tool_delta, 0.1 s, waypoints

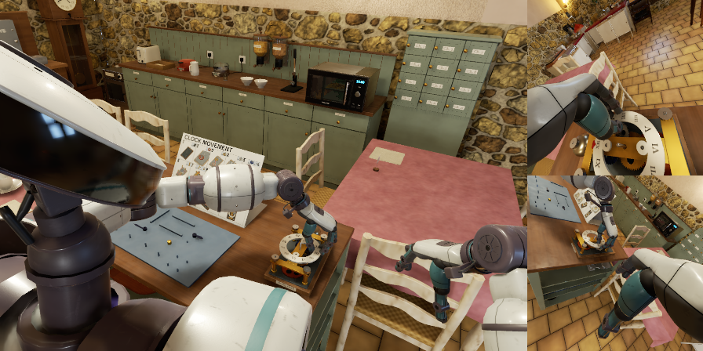R 385 587 511, 0 100 -1, -21 1 98, 119, tips 21 -14 152, 30 130 154, 6 130 155. L 207 741 805, 0 100 -2, -100 0 6, 12, tips 22 -39 153, 34 -71 155, 10 -72 154. Base. Camera 837, 2 50 86, 100 -3 0

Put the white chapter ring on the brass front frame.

R500500500t500500500i500500500 L500500503500500501488t505468488i497516494m498514493 B500500500
